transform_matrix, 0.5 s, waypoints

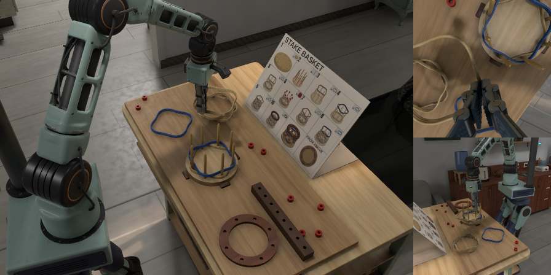R 445 329 1002, 0 2 -100, -60 -80 -1, 3. Base. Camera 164 -657 1874, 21 68 -70, 96 -29 0
matrix: 0.804 -0.595 0.000 0.445 -0.595 -0.803 0.015 0.329 -0.009 -0.012 -1.000 1.002; gripper: 0.003
base: 0.000 0.000 0.000

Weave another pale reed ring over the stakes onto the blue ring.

matrix: 0.803 -0.595 -0.005 0.386 -0.595 -0.803 -0.001 0.174 -0.003 0.004 -1.000 1.006; gripper: 0.000
